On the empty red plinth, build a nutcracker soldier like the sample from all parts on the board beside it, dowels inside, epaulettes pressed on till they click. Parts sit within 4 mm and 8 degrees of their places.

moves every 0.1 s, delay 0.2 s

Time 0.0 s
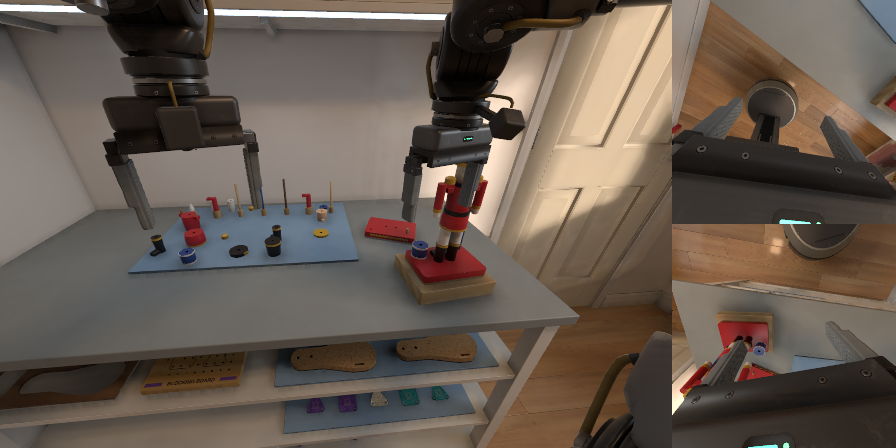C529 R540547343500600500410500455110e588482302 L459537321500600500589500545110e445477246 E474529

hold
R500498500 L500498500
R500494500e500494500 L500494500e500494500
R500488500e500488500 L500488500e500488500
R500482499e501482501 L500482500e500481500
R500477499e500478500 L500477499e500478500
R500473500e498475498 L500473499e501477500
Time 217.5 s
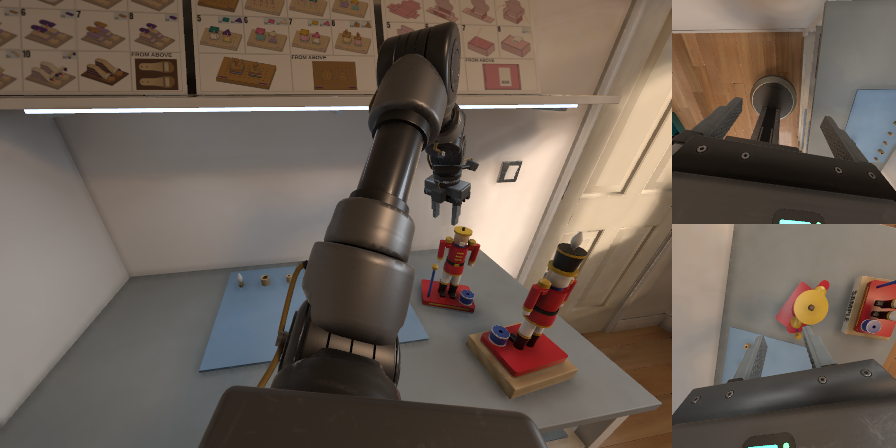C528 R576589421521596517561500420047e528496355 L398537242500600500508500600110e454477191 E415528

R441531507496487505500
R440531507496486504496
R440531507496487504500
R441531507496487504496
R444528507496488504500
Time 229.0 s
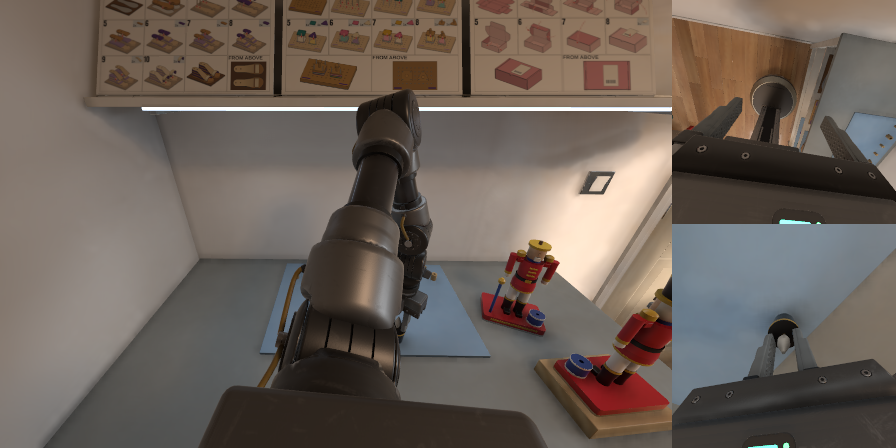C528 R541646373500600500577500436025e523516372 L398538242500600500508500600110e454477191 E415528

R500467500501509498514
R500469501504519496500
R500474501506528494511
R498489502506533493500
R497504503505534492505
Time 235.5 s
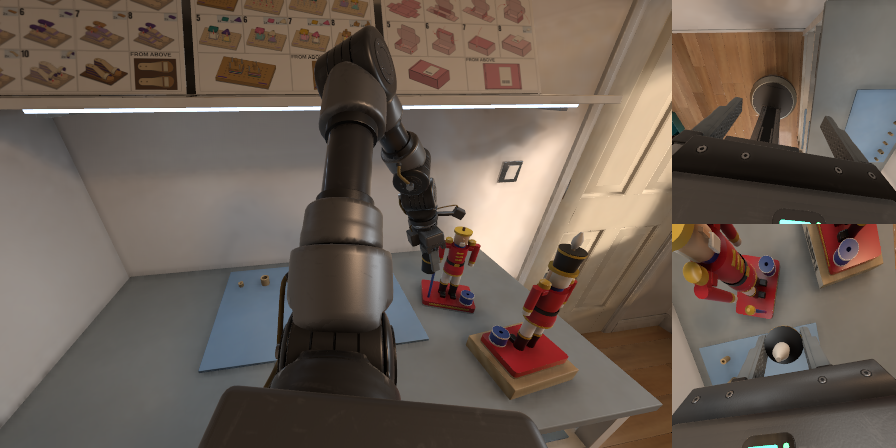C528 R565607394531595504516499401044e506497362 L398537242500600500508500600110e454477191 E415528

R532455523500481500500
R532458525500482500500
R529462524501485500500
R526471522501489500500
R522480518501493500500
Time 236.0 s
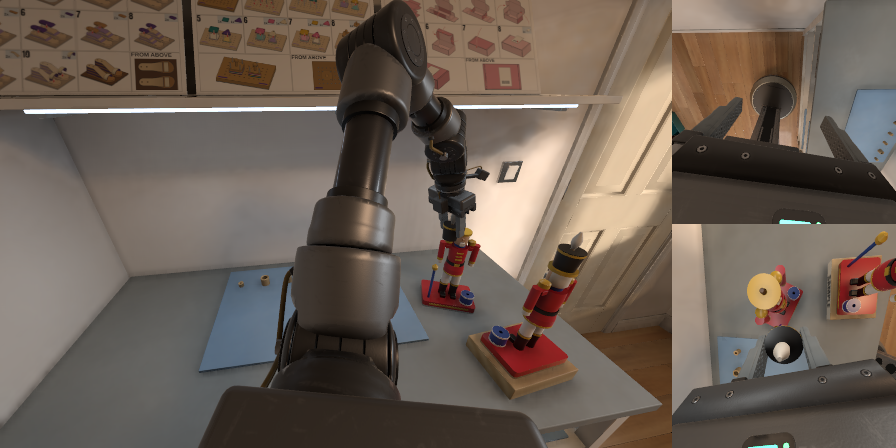C528 R580587405528595513544499410044e514492356 L398537242500600500508500600110e454477191 E415528

R513495511
R505505505500499500500
R501508501
R500505500
hold
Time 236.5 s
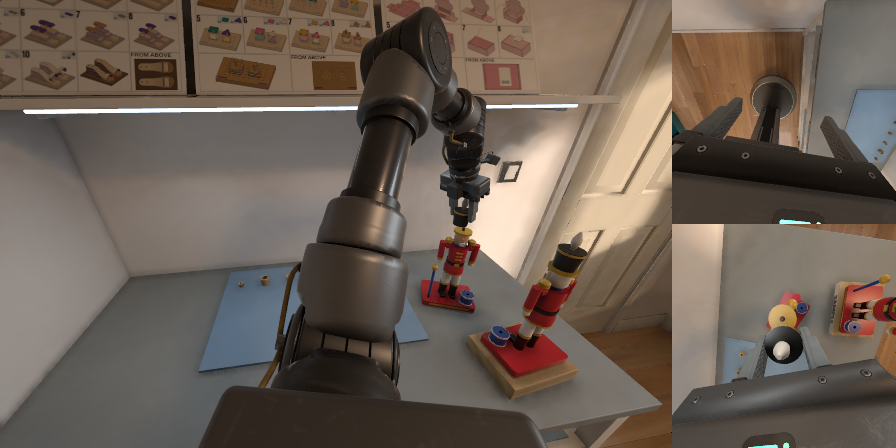C528 R587582412526595516552500415044e523494355 L398537242500600500508500600110e454477191 E415528

hold
hold
hold
hold
hold
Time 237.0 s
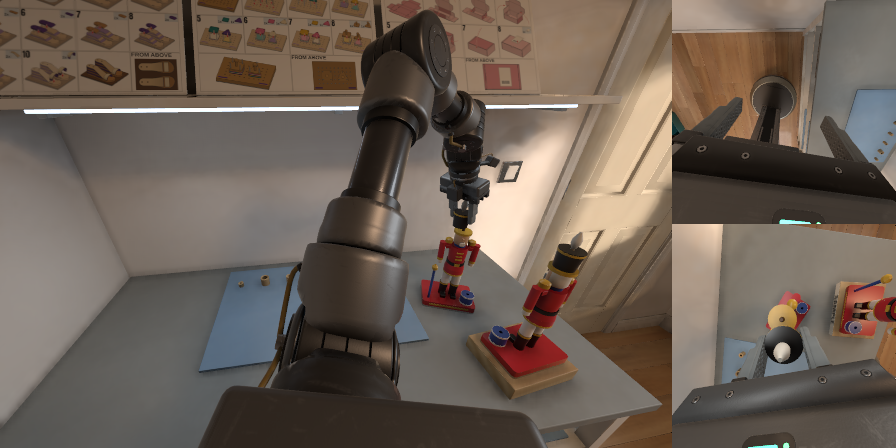C528 R588582412526595516552500415044e523495356 L398537242500600500508500600110e454477191 E415528

hold
R507500504
R513501509
R515503511
R513503509
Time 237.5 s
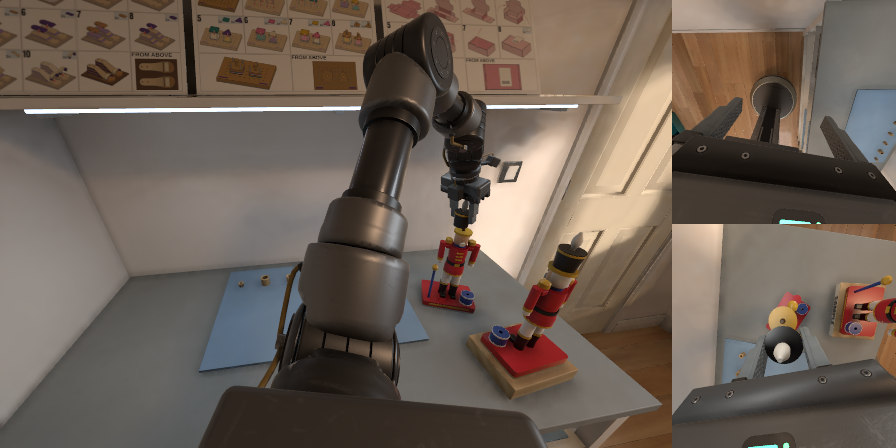C528 R588582412527595516552500415044e524495356 L398538242500600500508500600110e455477191 E415528

R508505505
R503506501501500500500
R500508499
R499507499
R500505499
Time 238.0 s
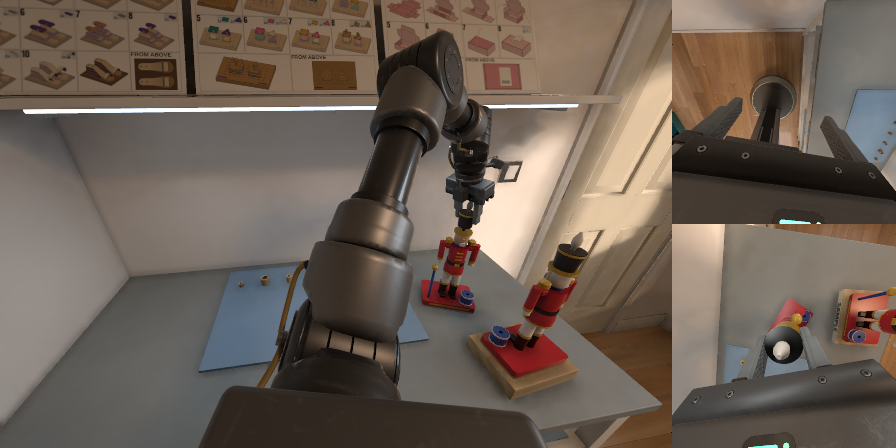C528 R594585416526595516552500415044e530499358 L398537242500600500508500600110e454477191 E415528

R500502500
hold
hold
hold
R500502499
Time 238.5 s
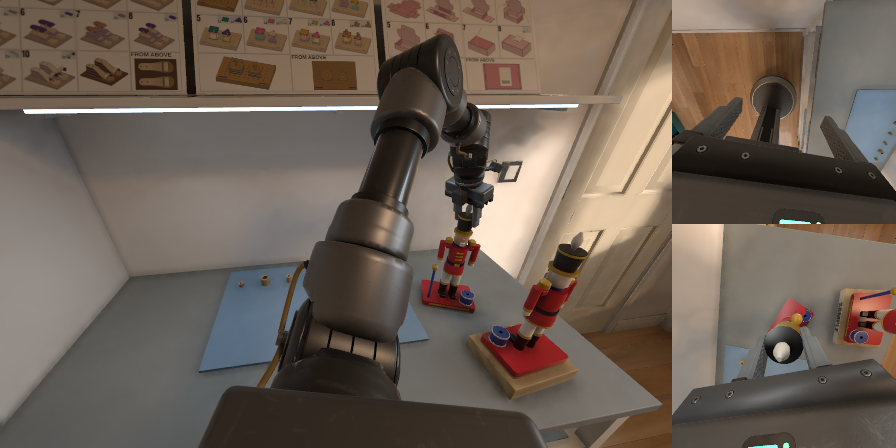C528 R593587416526595516552500415044e530500358 L398537242500600500508500600110e454477191 E415528

R501505499499500500524
R501505499
hold
hold
hold
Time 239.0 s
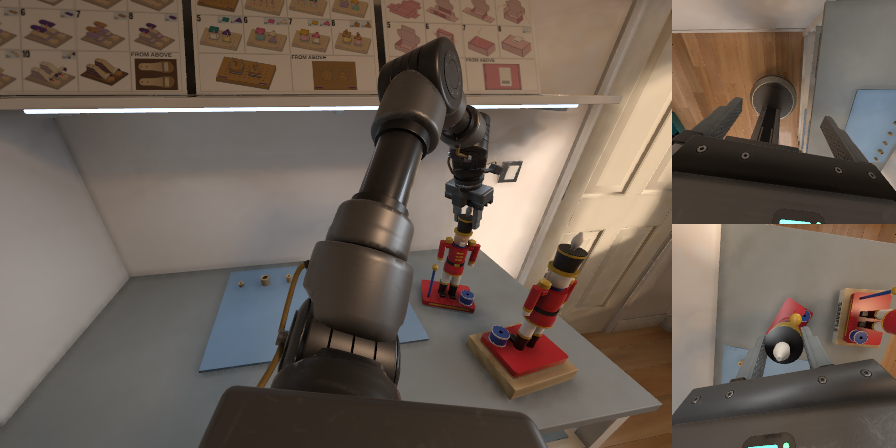C528 R594589415526595515552500415054e530501359 L398537242500600500508500600110e454477191 E415528

hold
R500498500
R500489500
R500477500e496492495
R500463499e496488490
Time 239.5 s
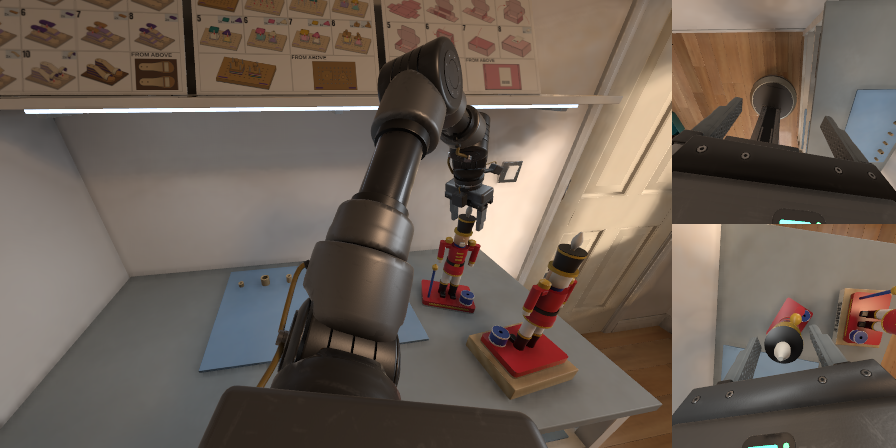C528 R594588415526595515552500415068e530501359 L398537242500600500508500600110e454477191 E415528

R500452498e496485486
R498444498e497483483
R494440497e495481482
R484445493e487479481
R474452489e476478484
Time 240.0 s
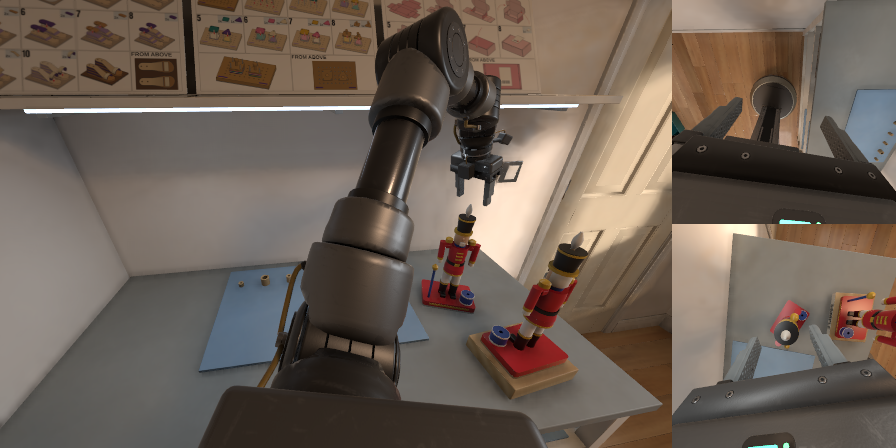C528 R593566415526595516552500415068e528494353 L398537242500600500508500600110e454477191 E415528

R463469485e462483492
R456483482e452488500
R456503482500500501500e450494504
R462516485e456498505
R473523488
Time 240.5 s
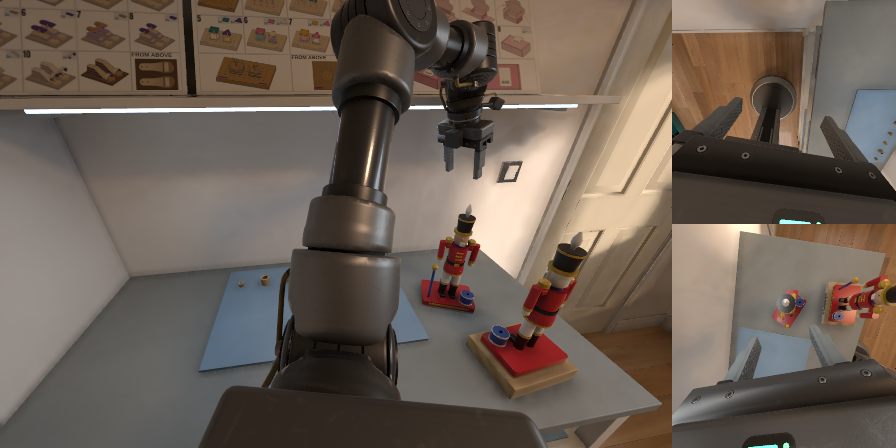C528 R577549409527595516552499415068e513485348 L398537242500600500508500600110e454477191 E415528

R482520492
R491513495
R495507497
hold
hold
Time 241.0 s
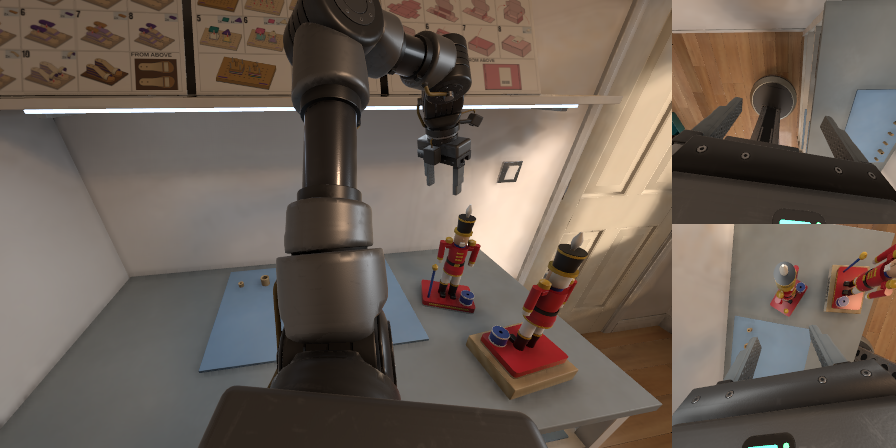C528 R566558404526595516552500415068e497485349 L398538242500600500508500600110e454477191 E415528

hold
hold
hold
hold
hold
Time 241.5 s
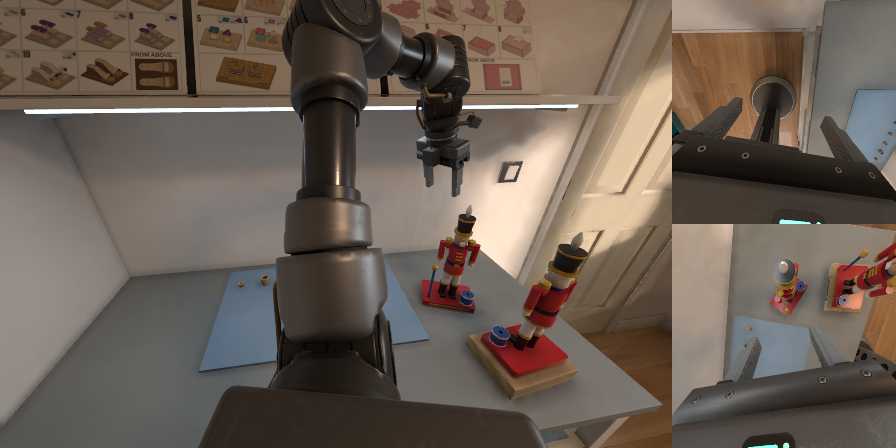C528 R566558404526595516552500415068e497485349 L398538242500600500508500600110e454477191 E415528

hold
hold
hold
hold
hold
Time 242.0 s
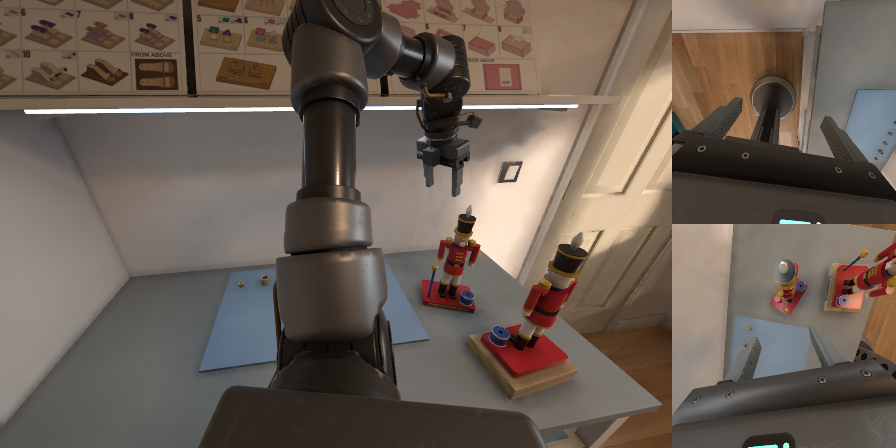C528 R566558404526595516552500415068e497485350 L398538242500600500508500600110e454477191 E415528

done
